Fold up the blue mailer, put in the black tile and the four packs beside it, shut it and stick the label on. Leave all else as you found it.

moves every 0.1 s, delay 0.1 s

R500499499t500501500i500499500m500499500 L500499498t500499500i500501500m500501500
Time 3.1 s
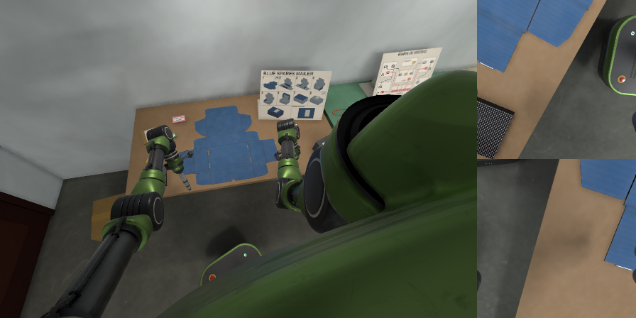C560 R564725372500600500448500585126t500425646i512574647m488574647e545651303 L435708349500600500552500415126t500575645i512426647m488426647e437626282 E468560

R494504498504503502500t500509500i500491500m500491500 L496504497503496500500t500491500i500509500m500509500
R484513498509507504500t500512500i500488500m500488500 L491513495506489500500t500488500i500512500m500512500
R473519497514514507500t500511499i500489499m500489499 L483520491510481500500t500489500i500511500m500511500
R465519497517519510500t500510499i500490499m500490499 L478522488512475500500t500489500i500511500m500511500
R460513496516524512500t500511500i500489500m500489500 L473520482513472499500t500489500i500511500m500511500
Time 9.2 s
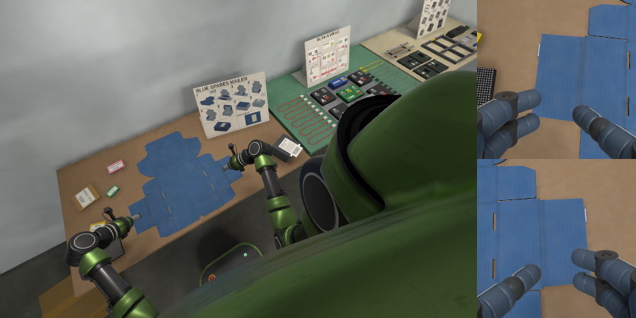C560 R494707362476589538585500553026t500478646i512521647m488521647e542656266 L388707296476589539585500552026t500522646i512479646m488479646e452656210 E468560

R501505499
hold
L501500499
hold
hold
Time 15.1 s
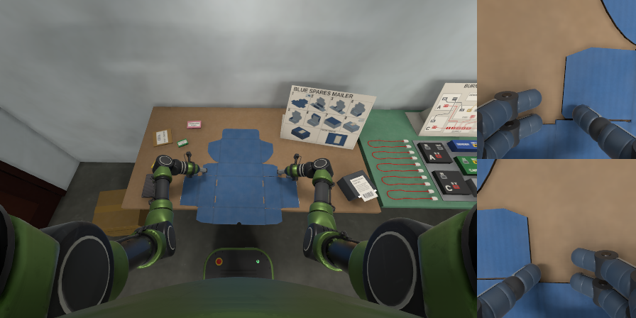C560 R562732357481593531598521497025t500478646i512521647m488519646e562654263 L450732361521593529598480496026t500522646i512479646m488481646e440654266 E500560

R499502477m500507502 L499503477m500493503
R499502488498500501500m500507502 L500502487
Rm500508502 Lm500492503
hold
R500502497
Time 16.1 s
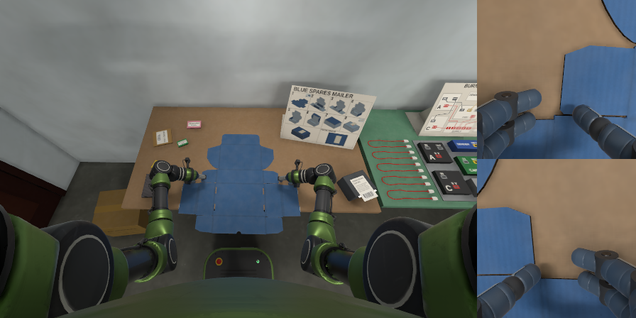C560 R562729348481594527598521497030t500477646i512522647m488527648e560655255 L449729352520595525598480497031t500523646i512478646m488473648e442655258 E500560

R469484468507484482500m500506499 L550488509492501506500t500524499i500475500m500482498
R462493460508481478500 L563496512490500508500t500526500i500473500m500480499
R459498455508479476500 L570502513490500508500t500521500i500479500m500482500
R459499452508478476500 L572503514490500508500
R461498450508477476500 L572503512490499508500
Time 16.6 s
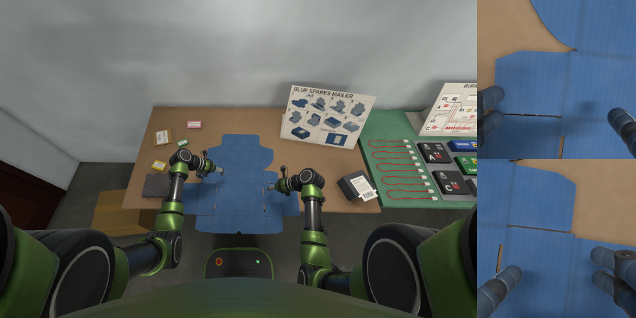C560 R549722335500594533598493521059t500462646i512537647m488538647e554656236 L471724356511598514599489499095t500556646i512445647m488444647e446654264 E500560

R462497448508476477500 L568502511491499508500
R465496448509476478500 L554504508493499507500
R466496449509475479500 L537507505495500504500
R468496450510474481500 L520514502
R469496450510473482500 L508519500499500500500
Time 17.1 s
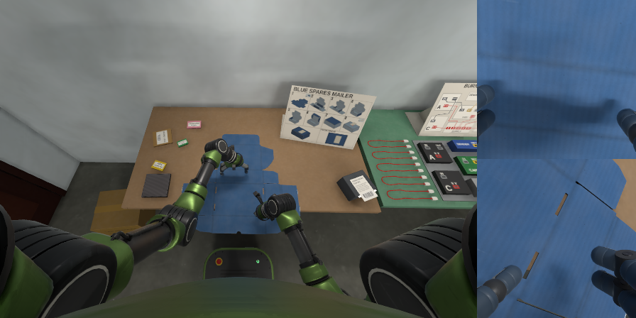C560 R532721314519585548575456549059t500461646i512538647m488538647e567651216 L497726361499600501600501500105t500562646i512440647m488439647e455649280 E500560

R471497451511473483500 L501521500
R472498452511473484500 L499520499
R475499453511473486500 L499514499
R477500452510474486500
R480502453511475486500 Lm500501500
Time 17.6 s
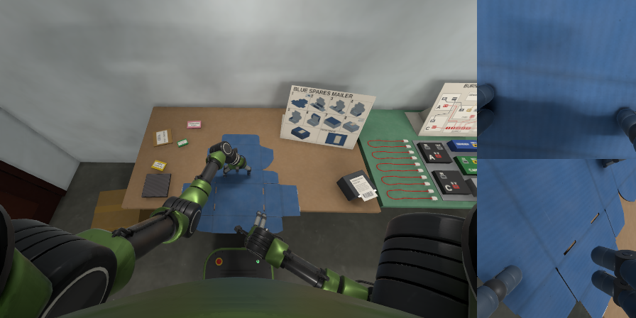C560 R519719293516570569535430562059t500461646i512538647m488538647e590647226 L500734361499600500600501501106t500562645i512439647m488438647e458647285 E500560

R482504455513476486500
R487517467511481490500 Lt500501500i500501500
R492534485506489494500 Lm500502500
R496540504
R499534518
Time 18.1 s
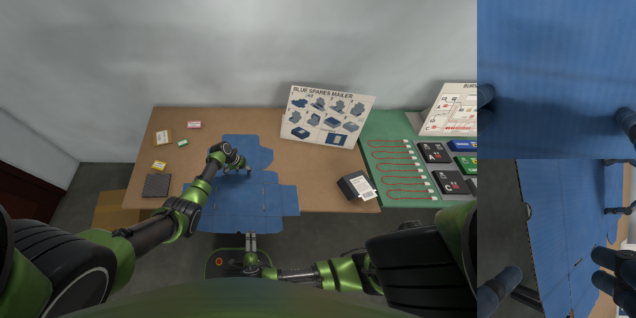C560 R512724277503555583502417555059t500461646i512538647m488538647e592649249 L500734361499600500600501501106t500562645i512439646m488438646e458647285 E500560

R500520528
R501509536 Lm500502501
R501497536 Li500501501
R501487532
R500472523 Lm500503501
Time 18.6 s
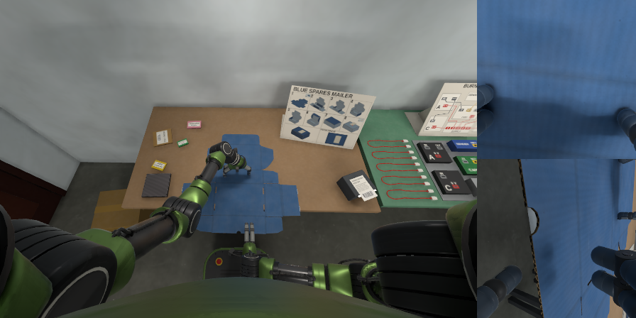C560 R512733289503556583502417556059t500461646i512538647m488538647e587650239 L499734362499600500600501501106t500562645i512439646m488438646e458647285 E500560

R499457515
R499446511502500500500 Lt500501501
R500441511503500500500 L499507498
R500441515505500500500
R500443520506500500500t500502499 L499507498m500503501
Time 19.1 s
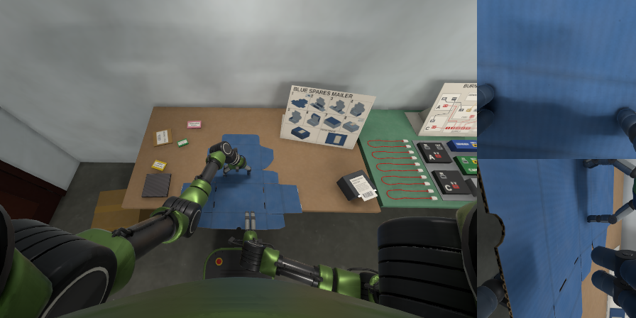C560 R512715297502555583501417555061t500460646i512538647m488538647e590649233 L500733362499600500600501501106t500562646i512439647m488439646e458647285 E500560

R500446526507501500500 Lt500501500
R501448530508501500500 Li500502501
R501451535507501500500t500503500 Lt500497500i500504501m500505501
R501454539507500499500t500503500 Lt500493501i500507501m500507501
R500461539506500499500 Lt500492501i500508501m500508501
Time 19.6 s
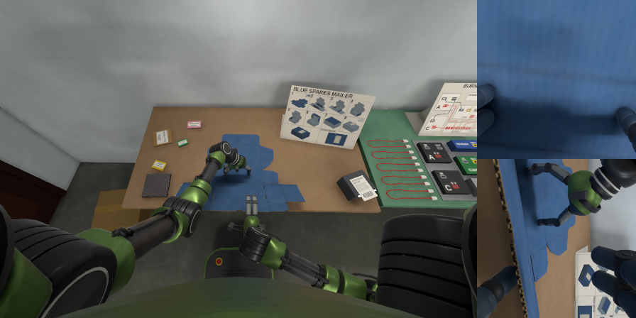C560 R513691308502547588502412547061t500460645i512538647m488538647e588649228 L500733362499600500600501501106t500562646i512439647m488439647e458647285 E500560

R500469535506500499500t500503500 Lt500493501i500507501m500507501
R500480526t500503500 Lt500494501i500505501m500506501
R500489514t500503500 Lt500496501i500504501m500504501
Rt500503500 Lt500497501i500503501m500503501
Lt500498501i500502501
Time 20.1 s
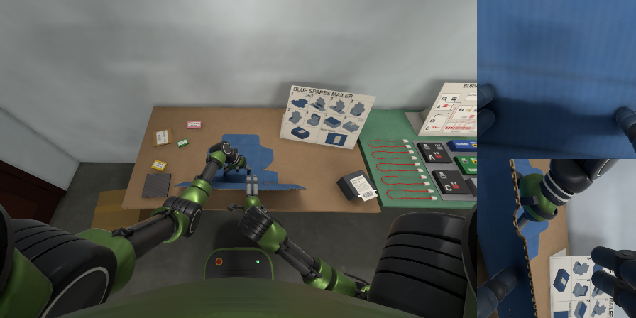C560 R513678322502541591501409541060t500461645i512538647m488538647e580651226 L500733362499600500600501501105t500561646i512439646m488439646e458647285 E500560

Lt500499500m500502500
Li500501500
R500505494 Lm500501500
R499513484498500500500
R499524473496500500500
R499533465495500500500t500501500 Lt500500501
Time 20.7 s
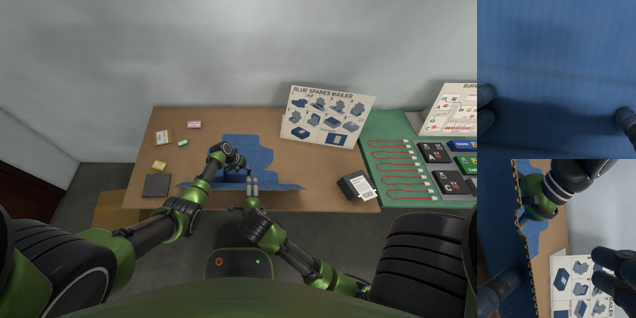C560 R513679320503541591501409541058t500463645i512538647m488538647e581651226 L500734362499600500600501501105t500561645i512439646m488439646e458647285 E500560

R499539463495500501500
R499543464494500500500t500499500
R499545467493500500500
R500545469493500500500
R501534465493500501500
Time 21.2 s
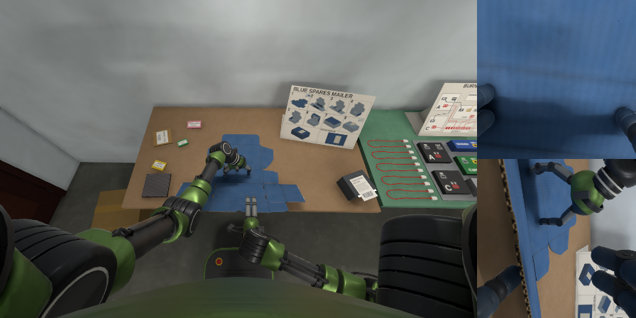C560 R513696304503548587501413548058t500462645i512538647m488538647e590648230 L500733362500600500600500501105t500561646i512439646m488439646e457647285 E500560

R502517458494500501500t500499500
R502497464493495496500t500491500i500509500m500509499 L498499498
R500482480492489490500t500482500i500517500m500517499 L498486498
R498473500490482485500t500477500i500523500m500524500 L490475500500503502500t500502500i500499501m500499501
R498471511490477484500t500474500i500526500m500526500 L478467503501506505500t500507500i500493501m500493501
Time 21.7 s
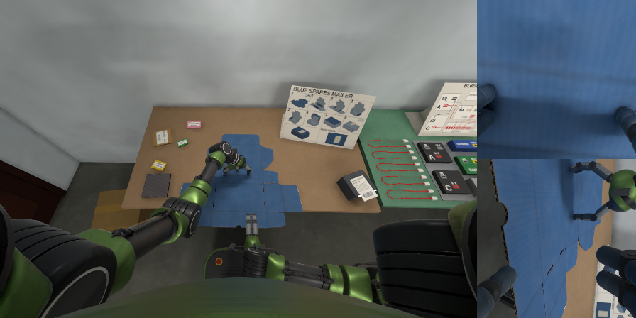C560 R513703289501557582495418557075t500453646i512545647m488545647e595647237 L499732361499600500600501500105t500561646i512440646m488440646e457647284 E500560

R501475516490474484500i500517500m500520500 L460472505502511509500t500510500i500491501m500488500
R504479518490472486500t500490500i500510500m500512499 L445481507502515512500t500509500i500491500m500489500
R507485520490471487500t500495500i500506500 L436488510501519514500t500507499i500493499
R511490522491471489500 L433491513501521514500m500498500
R515496524493470490500 L432492514500522512500
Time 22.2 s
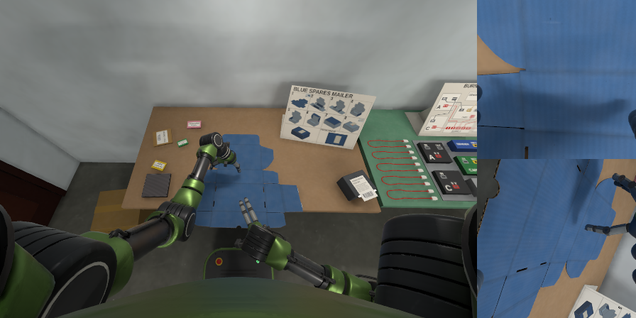C560 R514693296484571569454433559126t500427646i512572647m488574647e589648226 L482722364487599504598514483126t500573646i512428647m488426647e453648282 E500560

R518502526495469490500 L432494514500524511500i500499500
R522509528497469489500i500499500 L436495516500526507500
R527516531499470487500 L444498519501529503500
R531523535501471486500 L455501522503530497500
R535530539502472484500 L466504524506530493500
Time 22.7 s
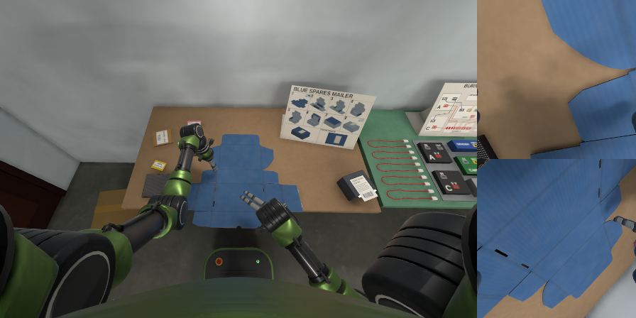C560 R522694308468580551422447534126t500425646i512574647m488574647e576649215 L453720372477597512582526449126t500575645i512426646m488426647e447646289 E500560

R538535541504474482500 L478506525508528490500
R539539543505476481500 L488506525511527487500
R537541541506477481500 L497505526513526486500
R534541540507478482500 L502504525515524485500
R526540528510483485500 L506502525517523485500
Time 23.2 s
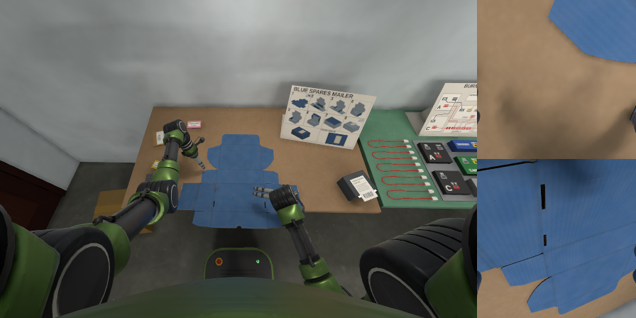C560 R539710326471586542405469497126t500425646i512574647m488574647e563652219 L444722383502595530557524421126t500575645i512426647m488426647e440640298 E500560

R516539510515490490500 L509500523519522485500
R506535494519496495500 L510498521521521486500
R500531486521499498500 L511495519523520487500
R498525486522500499500 L510494515524519489500
R498522487522499500500 L509492513526519491500
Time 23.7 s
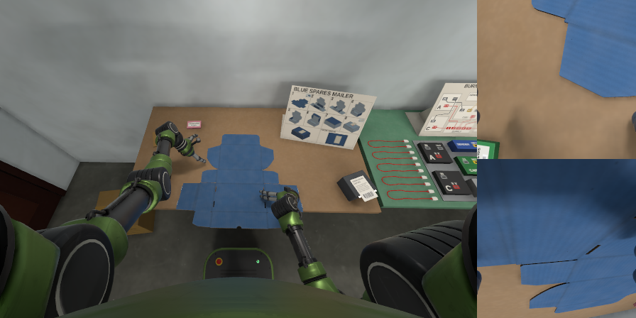C560 R547726331477580555403487479126t500425646i512574647m488574647e562652216 L449722394535579549535538414126t500575645i512426647m488426647e435634304 E500560

R498519491519499500500 L506493509526519493500
R498518494513499500500 L504493506526519495500
R498513496508500500500 L502494500525520498500
R499509497 L500495493525521500500
Rt500501500 L499496488523521501500
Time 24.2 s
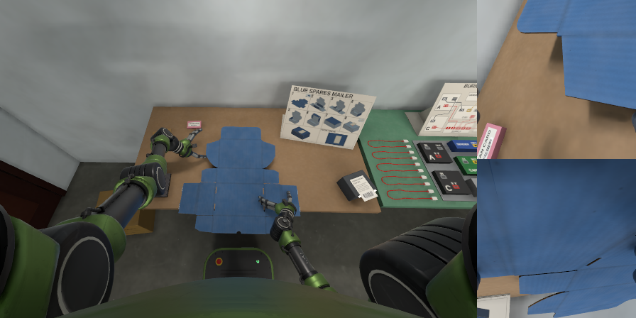C560 R546733329478563574403494476126t500424645i512574647m488574647e567651215 L452719399560552561517566427126t500575645i512426647m488426647e432632307 E500560

R501507498 L498498486519519502500
L498498489513513502500
Rt500503501i500501499 L499499494507507502500
hold
hold
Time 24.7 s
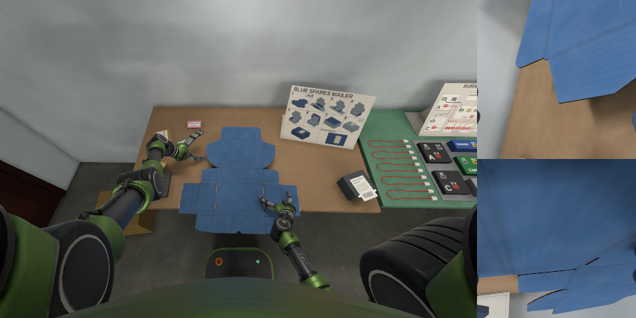C560 R546733329477562575403494475126t500423645i512574647m488574647e567651215 L451718395574538556499583445126t500575645i512426647m488426647e430635304 E500560

Rt500504502 L501500499
hold
hold
Rt500504502i500500501 L508500500
L520501500
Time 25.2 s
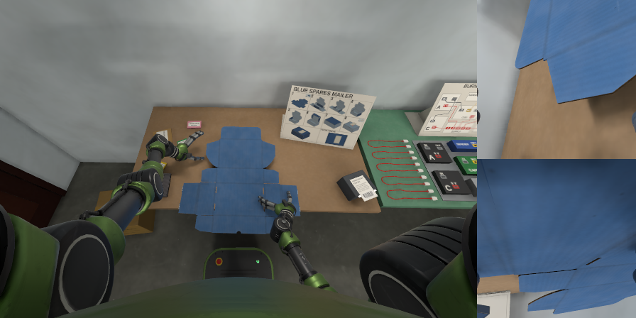C560 R546733329477562575403494476126t500424645i512574646m488574647e567651215 L451718395574538556498584445126t500575645i512426647m488426647e430635303 E500560

L532503499
Rt500505502 L539504499
L536502497502501498500
L528497496506501496500
L517491493511502492500
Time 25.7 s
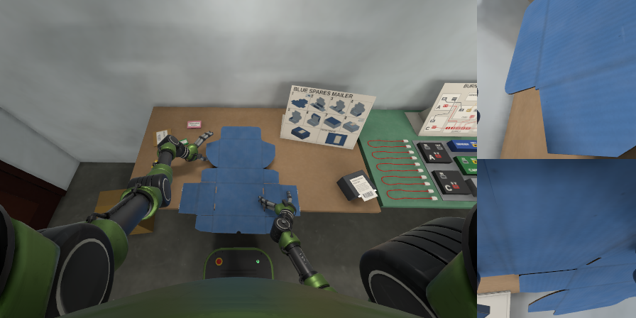C560 R546733329477562575403494476126t500424645i512575647m488574647e566651215 L465719394574537556499584446126t500575645i512426647m488426647e435638301 E500560

Ri500499500 L508485492515502489500
L503479491515504488500
Rt500505502 L501473491512506487500t500500501
L502466489507509488500
Rt500506502 L502459485502511489500t500499501
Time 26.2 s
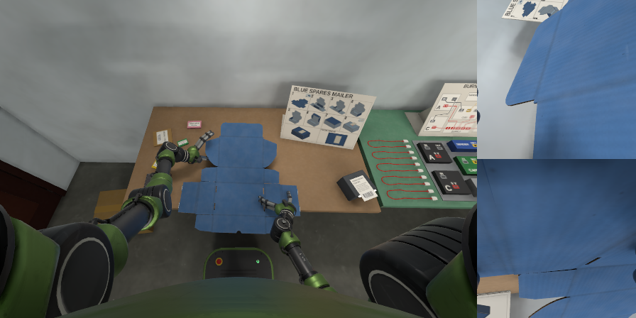C560 R546733329477562575403494476126t500424645i512574646m488574647e567651215 L468710391582513556510592463126t500577645i512426647m488426647e436643294 E500560

L502457479497510492500t500498501
L501457472494507495500
L502462461494504498500t500498501
L503467452495502500500
Ri500498501 L505476445497502502500t500498500
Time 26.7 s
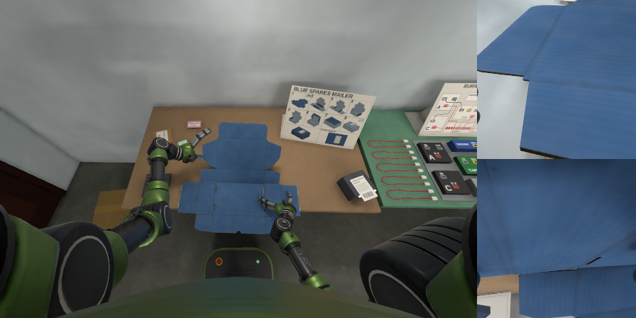C560 R546733329477562575403494476126t500424645i512575646m488574647e567651215 L469693379588509546514589457126t500575646i512426647m488426647e436648282 E500560

L508485441499503503500
Rt500506503 L511496439501503504500
Ri500497501 L514505438502503506500
L515514441502502507500t500501500
L515521446502501508500
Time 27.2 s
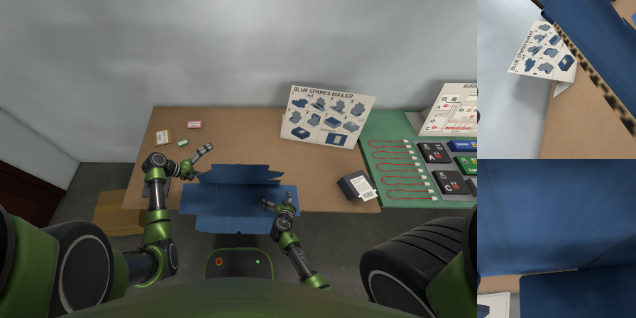C560 R546733329477562575403494475126t500424645i512575646m488574647e567651215 L472689353589515543505590457126t500573646i512426647m488426647e443656256 E500560

L512525456501499507500t500502499
Ri500496502 L508526467498496505500
Rt500506502 L504520479496496503500t500503499
Lt500503499
L501504497t500503499
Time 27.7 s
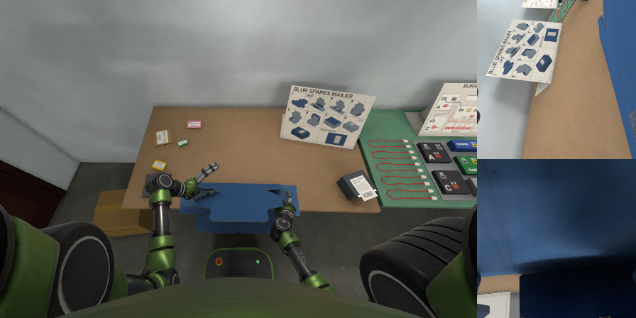C560 R546733330477562575403494475126t500425646i512575646m488574647e566651216 L476699337586524545499590456126t500574646i512426647m488426647e447656237 E500560

Ri500495502
Lt500504498
L500501500500500500500
Lt500504498
Ri500494502 Lt500505498
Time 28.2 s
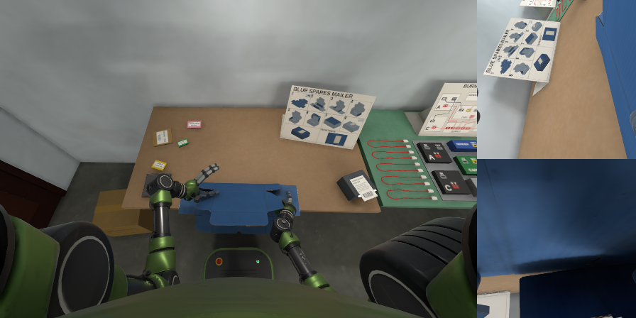C560 R546733329477562575403494475126t500425645i512575646m488574647e566651215 L476699336586524545499589455126t500574646i512426647m488426647e447656236 E500560

Rt500507502
L500500500
L499495505501501500500t500505498
Rt500507503i500493502 L498486514504504498500
L494477527504504496500
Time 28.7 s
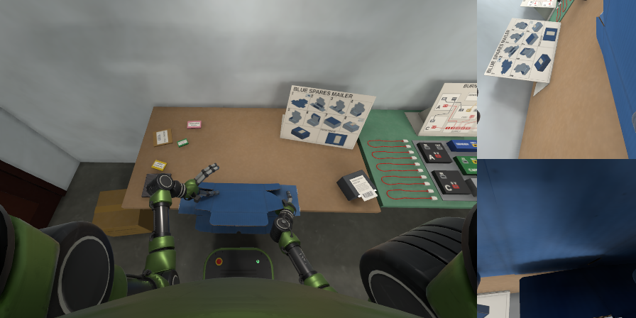C560 R546733330477562575403494475126t500425645i512575646m488574647e566651216 L476698337586523545499590456126t500576645i512426647m488426647e447656237 E500560

L490473540501503493500
Ri500493503 L488476549498501492500
L487482554497499491500t500500499
Ri500492503 L486489555497498492500t500499500
Rt500507503i500492503 L484495554498497494500t500498501
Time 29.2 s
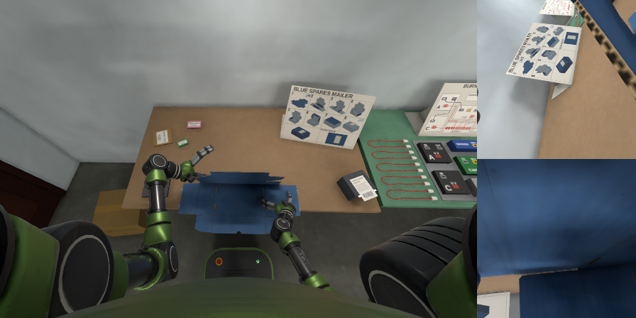C560 R546733329477562575403494475126t500425645i512575646m488574647e566651215 L472688356589513543508589456126t500578644i512426647m488426647e443656255 E500560

L480501549499497496500t500498501
L476507544501498497500t500498501
Rt500508503 L468509534
L458509524
Ri500491504 L454507514
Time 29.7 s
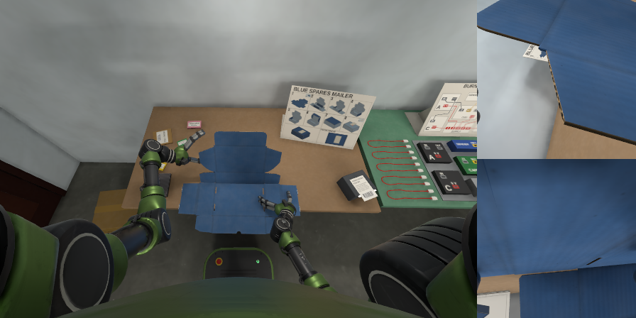C560 R546733329477562575403494475126t500425645i512575646m488574647e567651215 L461690376589508545514589456126t500576645i512426647m488426647e436650277 E500560

L458505507
L471502503
hold
Rt500508504i500491503 L496500500
hold
